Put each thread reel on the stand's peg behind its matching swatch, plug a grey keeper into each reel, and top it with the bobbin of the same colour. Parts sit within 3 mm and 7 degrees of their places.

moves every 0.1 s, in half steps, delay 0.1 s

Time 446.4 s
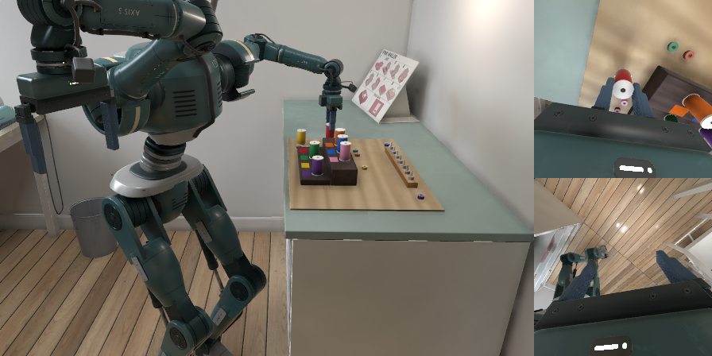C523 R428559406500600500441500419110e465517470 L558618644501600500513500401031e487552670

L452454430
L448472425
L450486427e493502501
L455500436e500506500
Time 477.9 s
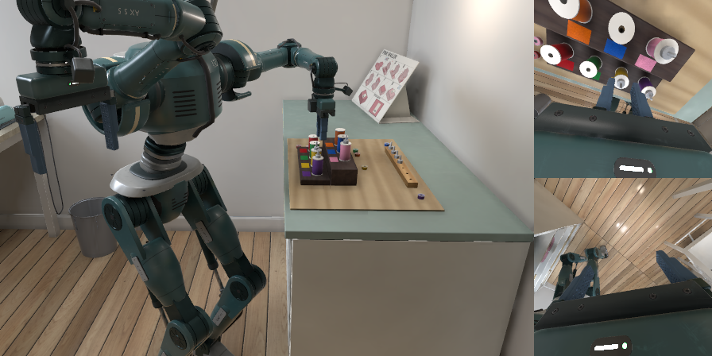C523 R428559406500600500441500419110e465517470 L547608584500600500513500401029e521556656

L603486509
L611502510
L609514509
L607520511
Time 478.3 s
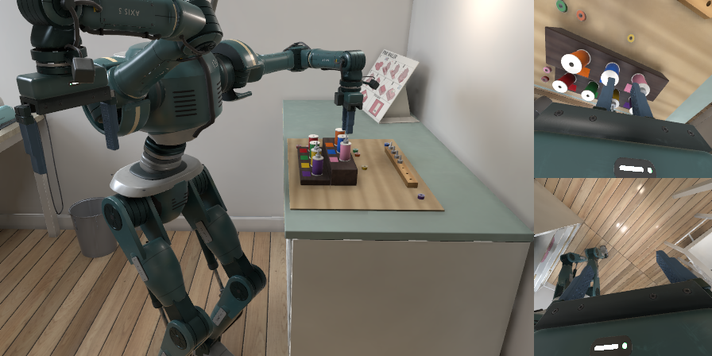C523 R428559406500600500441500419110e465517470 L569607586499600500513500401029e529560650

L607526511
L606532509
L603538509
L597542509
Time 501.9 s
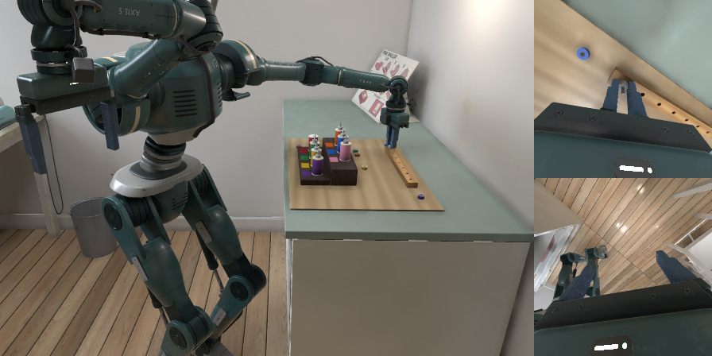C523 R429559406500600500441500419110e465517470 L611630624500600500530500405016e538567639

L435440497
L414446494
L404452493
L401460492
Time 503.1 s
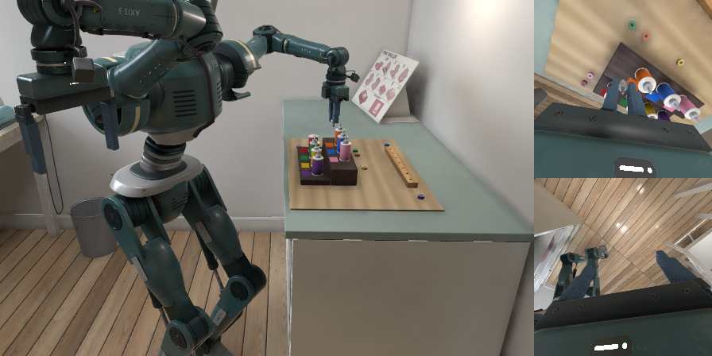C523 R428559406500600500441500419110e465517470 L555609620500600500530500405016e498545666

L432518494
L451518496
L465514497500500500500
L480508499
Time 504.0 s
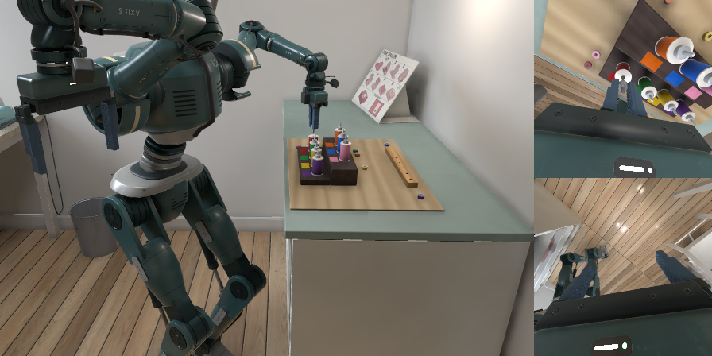C523 R428559406500600500441500419110e466517470 L540613619500600500530500405016e486541668

L501520501
L501520501
L500520500
L500520500
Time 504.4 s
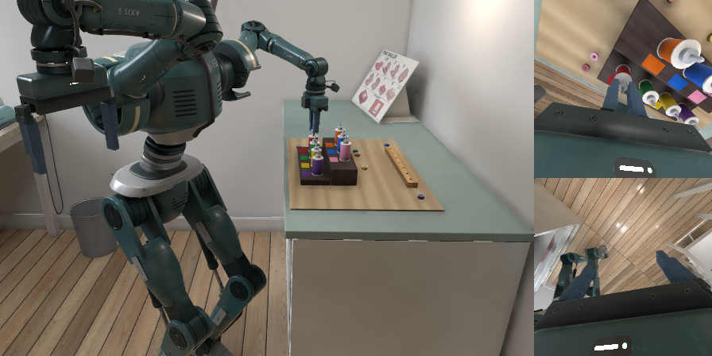C523 R428559406500600500441500419110e466517470 L541618619500600500530500405016e488541668

L500516500
L500510500
hold
hold
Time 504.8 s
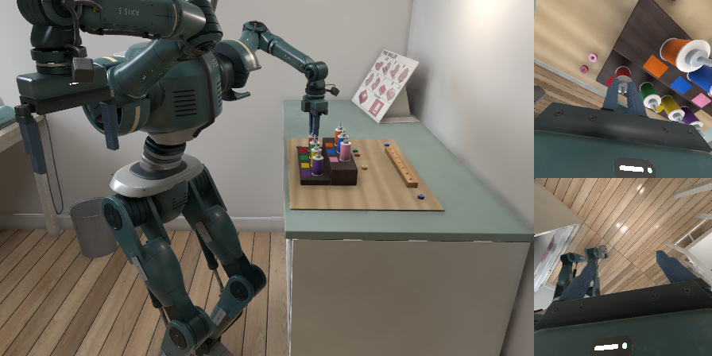C523 R428559406500600500441500419110e466517470 L541620619500600500530500405016e488541668

L500502500500500500516
hold
hold
hold
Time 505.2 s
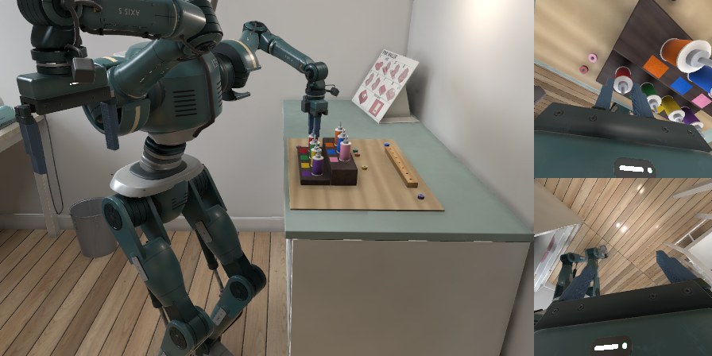C523 R428559406500600500441500419110e466517470 L541620619500600500530500405032e489541668

L500488500
L500466500
L520454507500498500500
L554462518500496500500e521514500
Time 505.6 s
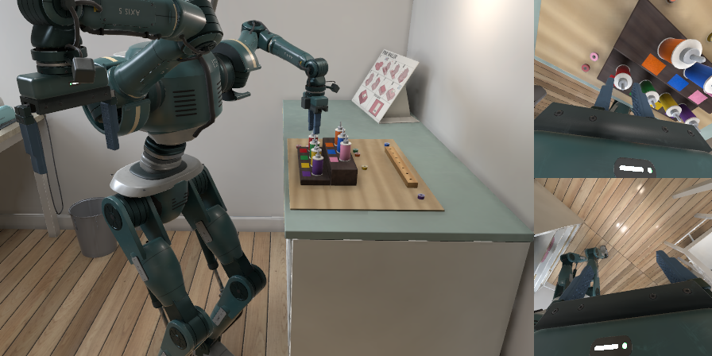C523 R428559406500600500441500419110e466517470 L541616619500600500530500405032e487540668

L585484528500494500500e547522495
L600508533500494500500e561524490
L603522536500494500500
L603530536500492500500
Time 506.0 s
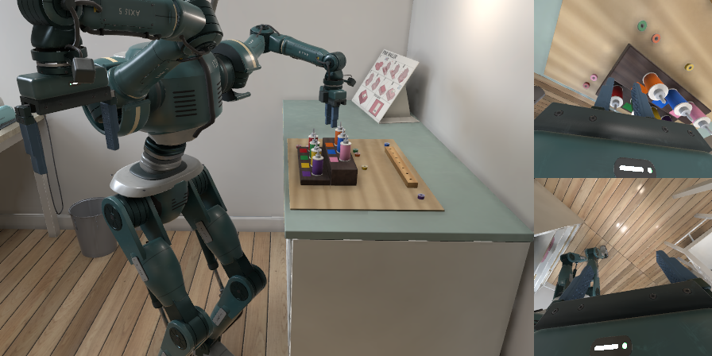C523 R428559406500600500441500419110e465517470 L562614626500600500535500406032e499545666

L603534536501492499500
L603536536501492499500
L603536536501494499500
L603538536501494499500
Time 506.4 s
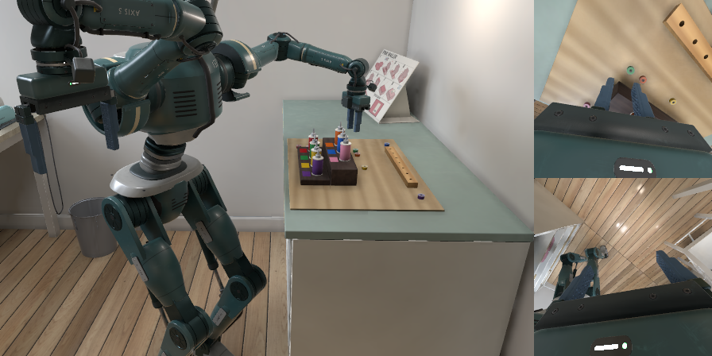C523 R428559406500600500441500419110e465517470 L583621633499600500540500408032e514552660

L599538534501494499500
L598538533500492497500
L588536531500494497500
L577530528501496499500
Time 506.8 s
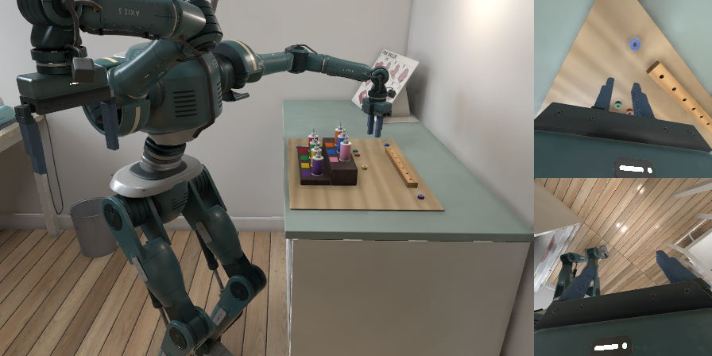C523 R428559406500600500441500419110e465517470 L603629640500600499544499410032e529562649

L560524521501496499500
L546518515
L529512511501498499500
hold
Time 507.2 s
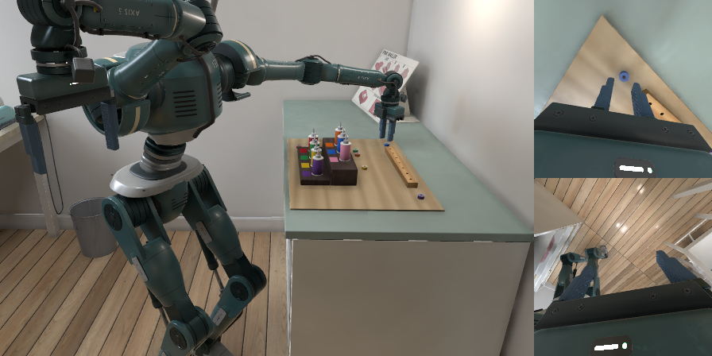C523 R428559406500600500441500419110e465517470 L612633643499600499546499411032e537567639

hold
L501500501
hold
hold
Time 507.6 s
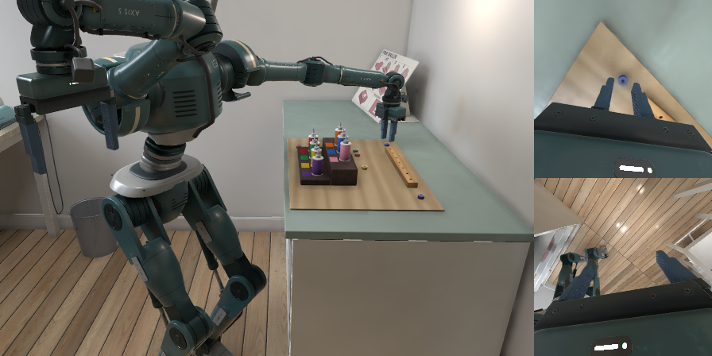C523 R428559406500600500441500419110e465517470 L613633643500600500546500411032e539568636

L500508500
L499518501
L500524500
L500522500
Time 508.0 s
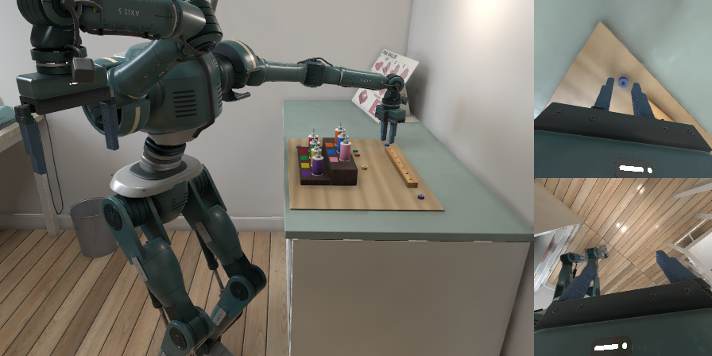C523 R428559406500600500441500419110e465517470 L613636644500600500546500411032e539569636

L500514500
L500508503500500500483
L500504500
hold
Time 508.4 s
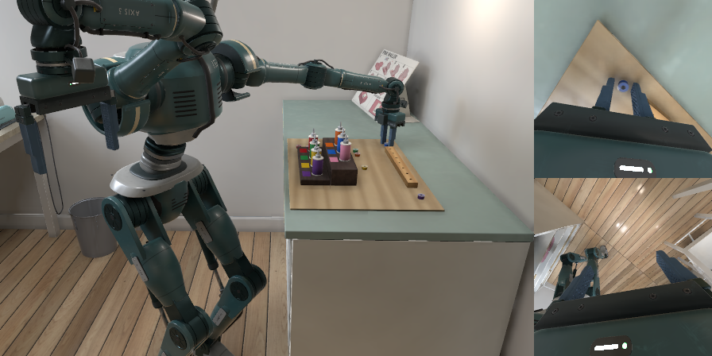C523 R428559406500600500441500419110e465517470 L613639644500600500546500411021e540570635

L500502500
hold
hold
L500502500500500500494
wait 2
L495482494
L487460485
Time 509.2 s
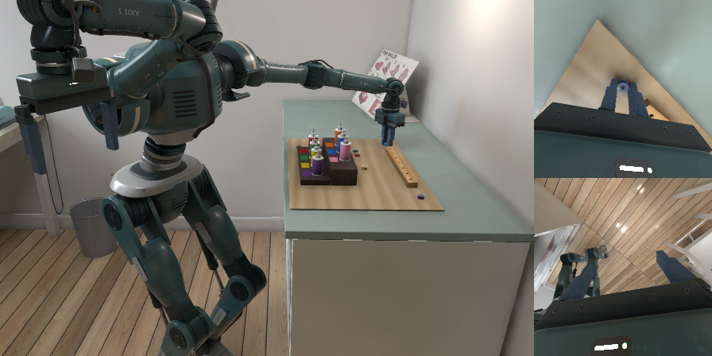C523 R428559406500600500441500419110e465517470 L613639644500600500546500411019e540570635

L469444469
L450440451
L438442440
L434442433
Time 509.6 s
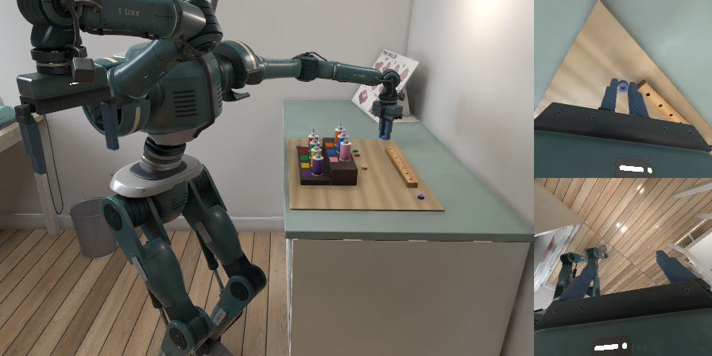C523 R428559406500600500441500419110e465517470 L605627636501600500546500411019e530562649

L431446430
L430448429
L430452429
L430452429
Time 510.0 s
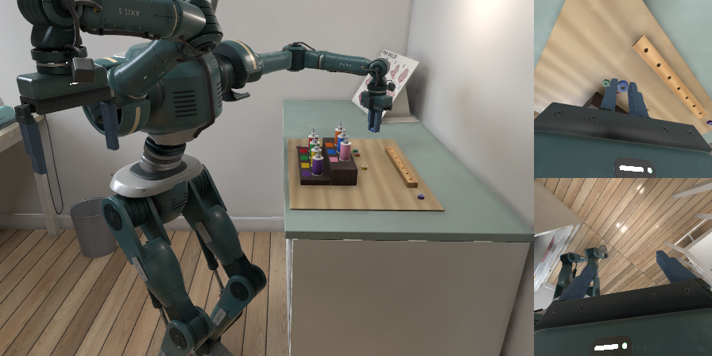C523 R428559406500600500441500419110e465517470 L591616622501600500546500411019e522557655

L430454429
L431456427
L431462427
L434466430
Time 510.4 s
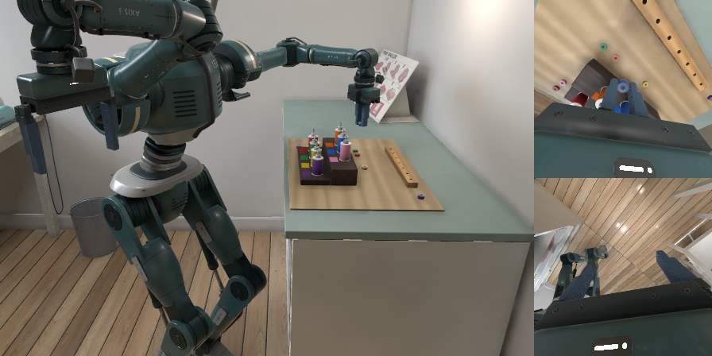C523 R428559406500600500441500419110e465517470 L578607609501600500546500411019e520555657

L441472438
L450480448
L461490460
L472498472
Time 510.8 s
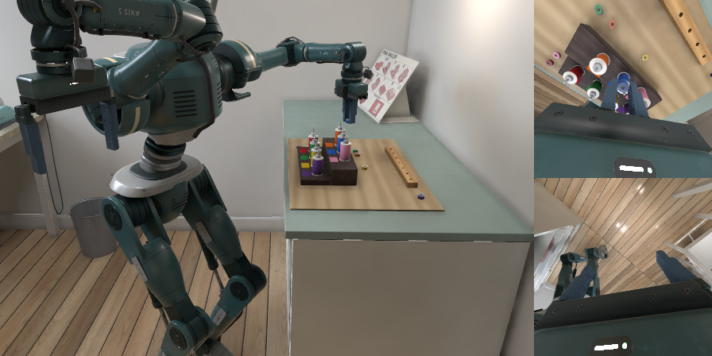C523 R428559406500600500441500419110e465517470 L564601595501600500546499411019e521555656

L485500484
hold
L499500499
hold
